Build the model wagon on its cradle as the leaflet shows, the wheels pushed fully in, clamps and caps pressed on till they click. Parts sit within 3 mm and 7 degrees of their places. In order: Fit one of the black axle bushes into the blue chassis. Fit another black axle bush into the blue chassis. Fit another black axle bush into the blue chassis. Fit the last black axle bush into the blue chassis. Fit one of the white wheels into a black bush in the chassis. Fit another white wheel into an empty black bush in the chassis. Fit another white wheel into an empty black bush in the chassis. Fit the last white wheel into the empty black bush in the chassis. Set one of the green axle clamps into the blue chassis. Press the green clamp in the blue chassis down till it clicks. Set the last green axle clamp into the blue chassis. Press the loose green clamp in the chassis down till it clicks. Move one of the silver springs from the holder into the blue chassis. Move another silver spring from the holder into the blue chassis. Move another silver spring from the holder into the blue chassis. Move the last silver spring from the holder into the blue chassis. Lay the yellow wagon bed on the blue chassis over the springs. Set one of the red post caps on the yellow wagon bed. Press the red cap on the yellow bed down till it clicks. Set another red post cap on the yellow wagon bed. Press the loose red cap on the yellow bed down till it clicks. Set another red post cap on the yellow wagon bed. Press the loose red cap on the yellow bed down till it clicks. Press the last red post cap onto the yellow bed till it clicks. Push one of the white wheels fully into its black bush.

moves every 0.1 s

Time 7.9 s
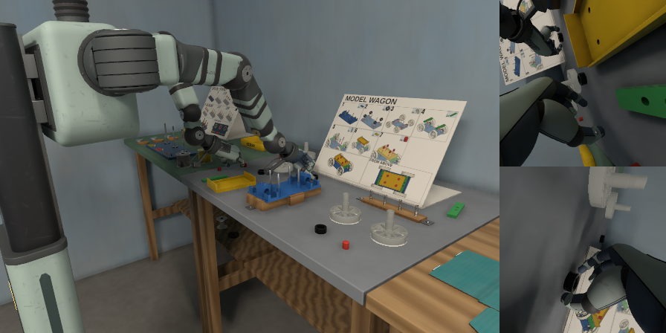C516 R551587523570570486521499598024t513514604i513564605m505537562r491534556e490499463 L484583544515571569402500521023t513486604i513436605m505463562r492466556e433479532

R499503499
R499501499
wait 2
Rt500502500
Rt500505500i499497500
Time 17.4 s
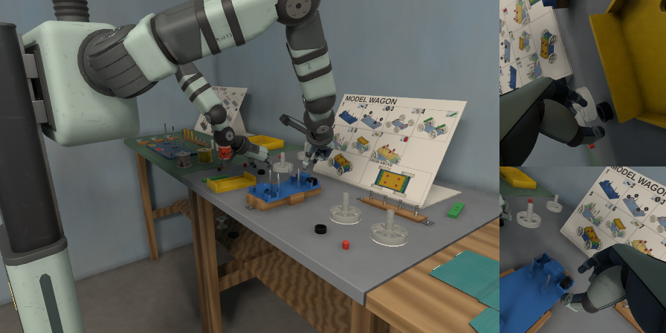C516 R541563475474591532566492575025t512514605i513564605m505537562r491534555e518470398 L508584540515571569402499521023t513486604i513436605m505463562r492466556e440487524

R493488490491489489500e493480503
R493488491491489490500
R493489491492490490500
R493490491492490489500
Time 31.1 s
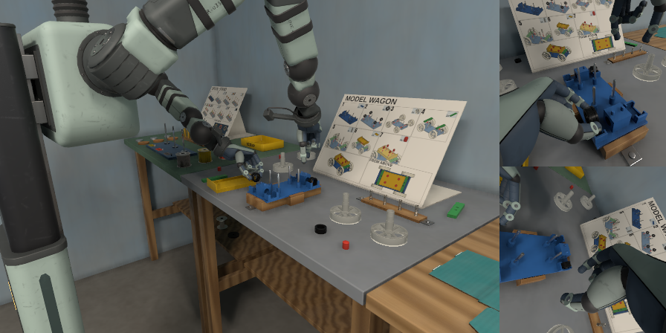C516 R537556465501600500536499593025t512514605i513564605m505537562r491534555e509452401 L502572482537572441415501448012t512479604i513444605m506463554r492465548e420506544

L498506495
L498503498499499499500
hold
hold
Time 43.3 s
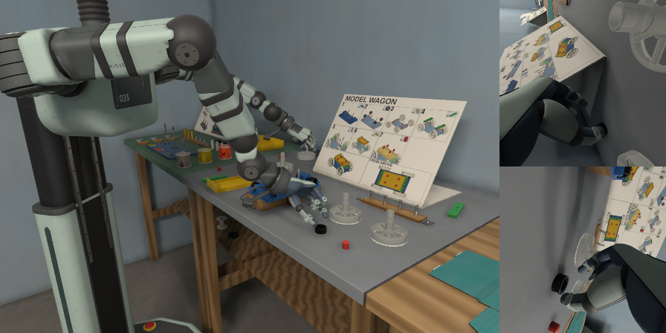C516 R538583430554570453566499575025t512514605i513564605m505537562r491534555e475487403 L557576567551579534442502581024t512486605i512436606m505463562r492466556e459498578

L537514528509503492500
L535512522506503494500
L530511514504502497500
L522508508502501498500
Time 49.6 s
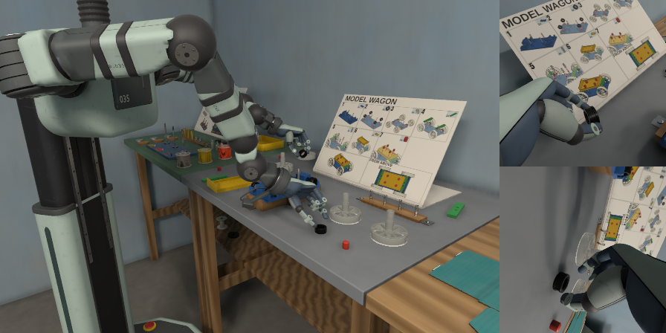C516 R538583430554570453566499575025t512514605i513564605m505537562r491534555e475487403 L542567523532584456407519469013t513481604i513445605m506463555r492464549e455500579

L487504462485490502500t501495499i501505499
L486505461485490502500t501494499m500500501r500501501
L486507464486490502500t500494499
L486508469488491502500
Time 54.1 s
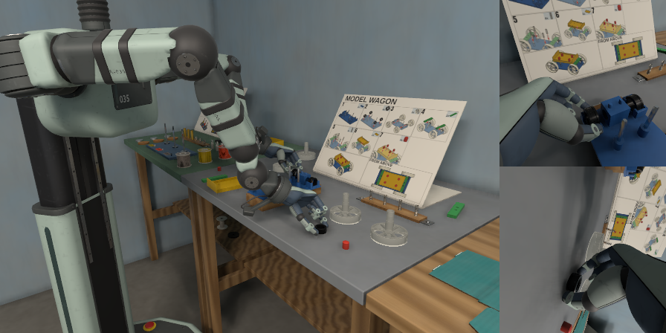C516 R539588429553570452567499574019t512517605i512560605m505537562r491534555e475491404 L533576501538572442416500445016t512482605i513443606m506463557r492465551e481498565

Rt501506500i500494500 Lt500501500i500499500
Rt501505500i500494500 Lt500505500i500495500
Rt501503500i500496500 Lt500506500i500492500m500500502r500501502
Rt501505499i501495499 Lt500504500m500500504r500501504
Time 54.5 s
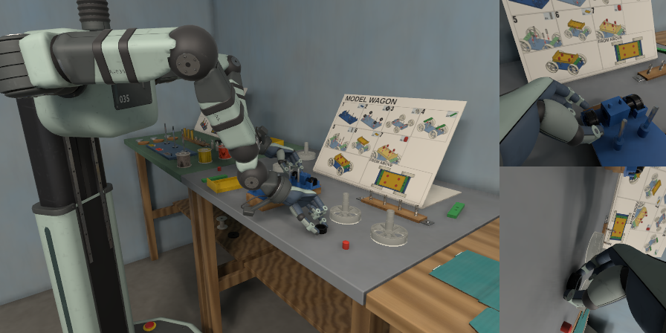C516 R539588429553570452567499574015t512520605i512557606m505537562r491534555e475491404 L533576501538572442416500445021t512485605i513439606m506463557r492465551e481498565

Rt502508498i502492498m500500497r500500498 Lm500500505
Lt500499500i500499499r500500503
Rt501509498i501490497r500500497
R498499499m500500497 L498496499
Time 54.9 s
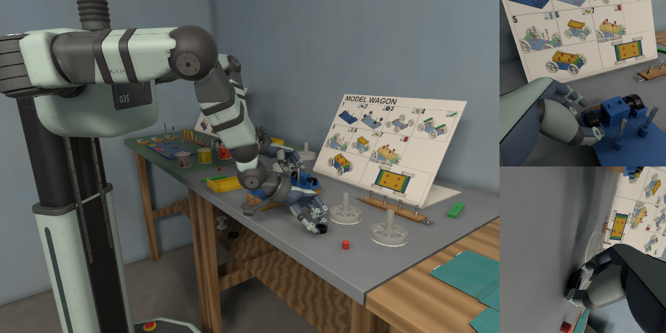C516 R539588429553570453567499574013t512521604i513556606m506537559r491534553e475491404 L533576501538572442416500445024t512486605i513436605m506463562r492466555e481498565

R498497499r500500498 L498489499
R499496499t501508498i501492498m500500497r500500498 L499488500
Rt501506499i501494499 L498494500
Rr500501499
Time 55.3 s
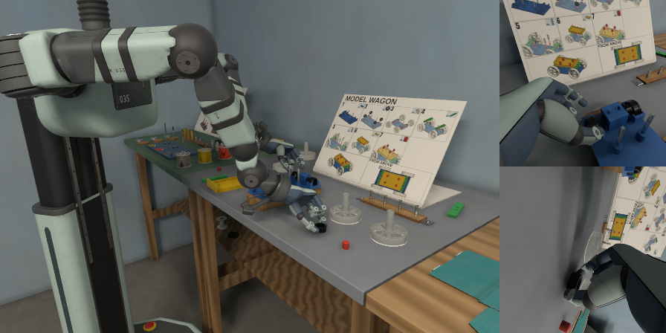C516 R538587429553570453567499574013t512521605i512556605m506537556r491534551e475490403 L533573501538572442416500445024t512486605i513436605m506463562r492466555e479496567

L499499499
Rm500500501
hold
R499497500 L500497507500497500500t500504500i500496500
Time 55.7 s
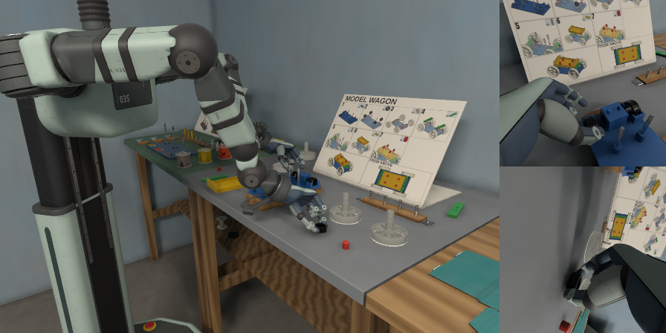C516 R539587429553570453567499574013t512521605i513556606m506537557r491535550e475490403 L533573500538572442416500445024t512486605i513436605m506463562r492466555e479496567

R499493500 L502493521500493501500t500507500i500493500
R497490502502501502500 L504491533500489501500t500510500i500490500
R494488505506501506500 L506492542501486501500t501511500i500489500
R492489508509502509500 L507494545501484502500t501512500i500489500
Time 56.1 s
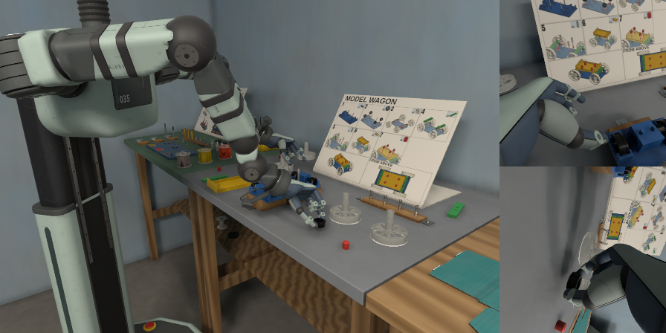C516 R538584430550574455568499574013t512521605i513556606m506537557r491535550e475486402 L536570514545573449426499433038t512495605i513426605m506463562r492466555e468496574

R491490510511502511500 L508495545501484502500t500512500i500491501
R490492510513502512500 L509495546501484502500t500512499i500490499
R491492511514503512500 L508496546501484502500i500492498
R491492511513503512500e498498485 L508496546501484502500i500495499
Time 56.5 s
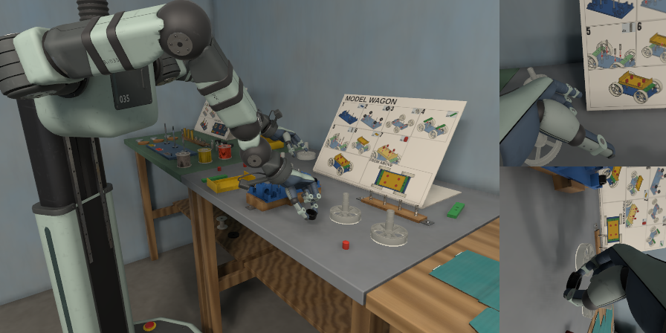C516 R534581435535589469571497570013t512521605i513556606m506537557r491535550e474482397 L542568535554575462444498417058t513509604i513413604m506463562r492466555e459499578

R490492511513502512500 L508496546501485502500
R490493511513502512500 L508497546502485502500
R491494510513502512500 L508498546502484501500
R491494510513502512500 L509498546501484501500
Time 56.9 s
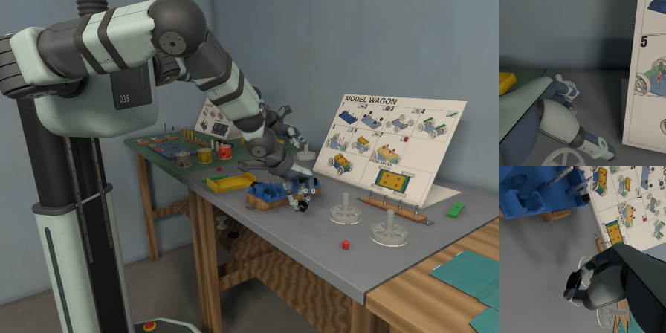C516 R530578441517598487574495567013t512521605i513556606m506537557r491535550e473481390 L547568556560577476465498406060t513511603i513413604m506463562r492466555e458499578

R490495510513502512500 L509499546501484502500
R490495511513502511500 L509499546502484502500
R490495510513503512500 L508501546502484502500
R490495511513503512500 L508503543501485501500
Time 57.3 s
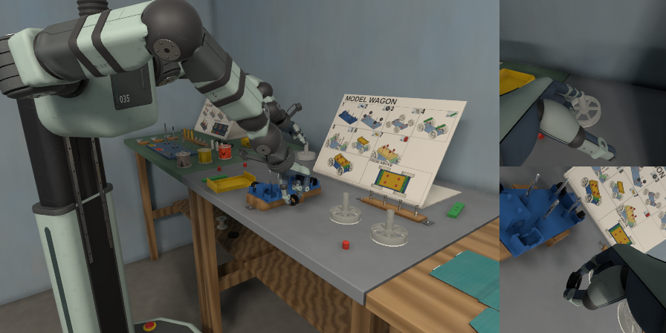C516 R525577447500600507577495563013t512521605i513556606m506537557r491535550e472483386 L552569577561579492489499401060t513511603i513413604m506463562r492466555e465495576

R491496510513502512500t499506499 L507504537501487501500e525493489
R490496510513502512500 L504506528501491501500
R490496510512502512500 L502508516501494501500
R490497511513502511500 L501505507
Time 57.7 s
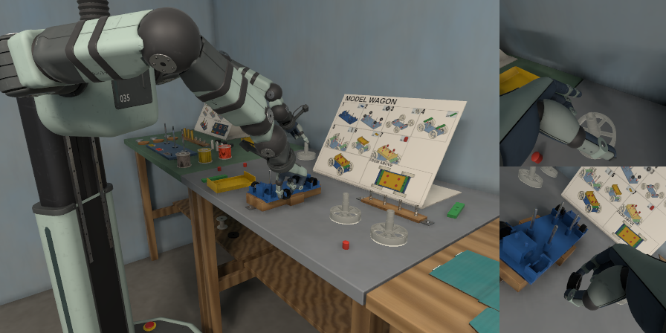C516 R521575453483595527580497560014t511521605i513556606m506537557r491535550e471488382 L555572590560580502504499400060t513511603i513413604m506463562r492466555e473493571

R490497510513503511500 L499502502
R490497510513503512500
R489498511513502512500
R490499511512502511500
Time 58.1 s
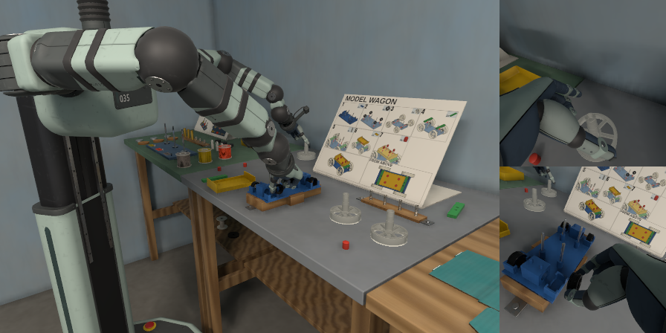C516 R517574458469583546583499556013t511521605i513556606m506537557r491535550e470495379 L555573591560580503505500400060t513511603i513413604m506463562r492466555e474493571

R492501508510502510500
R493501506509502507500
R495502504506501505500
R496502503503500503500
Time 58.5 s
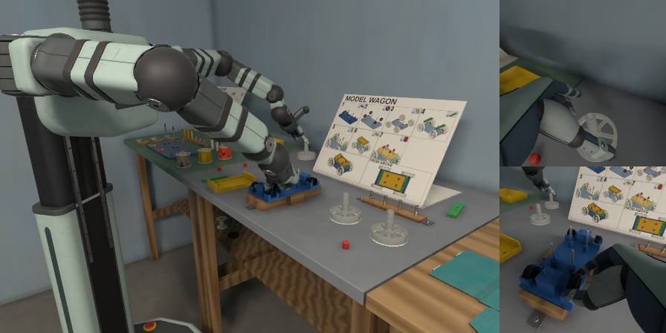C516 R514574462462572557584501554013t511521605i513556606m506537557r491535550e469501378 L555573590560580503505500400060t513511603i513413604m506463562r492466555e474493571

Rt502506499
hold
hold
hold
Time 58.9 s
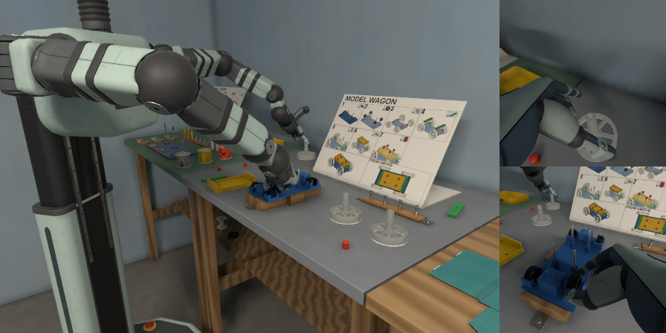C516 R514575463461571558584502554014t512521605i513556606m506537557r491535550e469502379 L555573591560580503505500400060t513511603i513413604m506463562r492466555e474493571

hold
L499498500
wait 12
Rt499506499
hold
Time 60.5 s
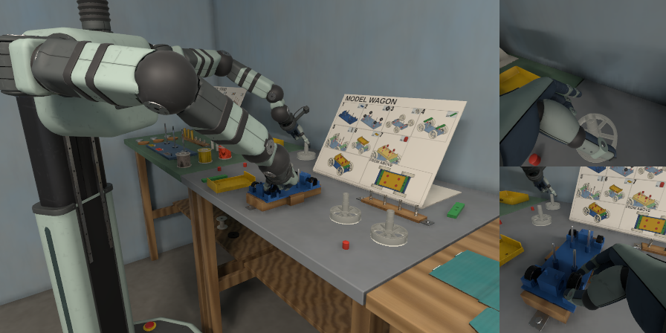C516 R514575463461571558584502554014t512521605i513556606m506537557r491535550e469502378 L555573591560580503505500400060t513511603i513413604m506463562r492466555e474493571

hold
hold
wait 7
Rt502506499
hold
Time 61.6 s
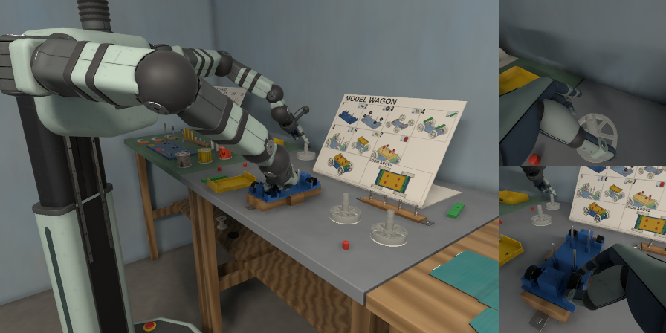C516 R514575463461571558584502554014t511521605i513556606m506537557r491535550e469502379 L555573591560580503505500400060t513511603i513413604m506463562r492466555e474493571

hold
hold
hold
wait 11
Rt499506499
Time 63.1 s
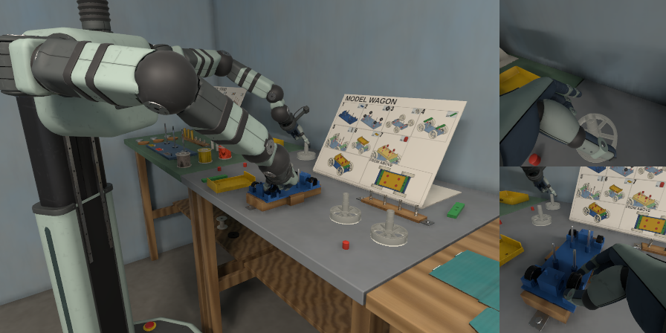C516 R514575463461571558584502554014t512521605i513556606m506537557r491535550e469502379 L555573591560580503505500400060t513511603i513413604m506463562r492466555e474493571

hold
hold
hold
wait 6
Rt502506499
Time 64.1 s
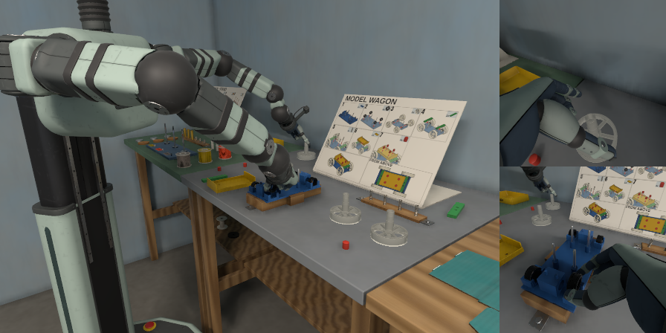C516 R514575463461571558584502554014t511521605i513556606m506537557r491535550e469502379 L555573591560580503505500400060t513511603i513413604m506463562r492466555e474493571

hold
hold
hold
hold
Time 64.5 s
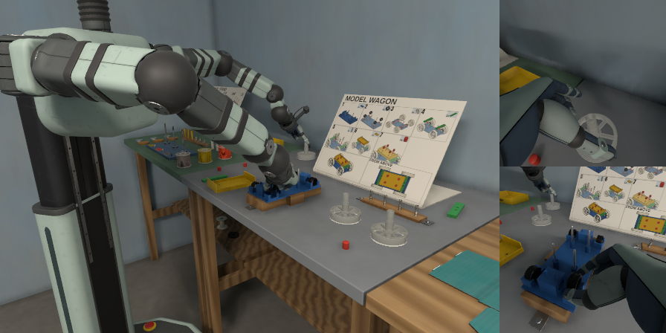C516 R514575463461571558584502554014t512520605i513556606m506537557r491535550e469502378 L555573591560580503505500400060t513511603i513413604m506463562r492466555e474493571

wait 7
Rt499506499
hold
hold
hold
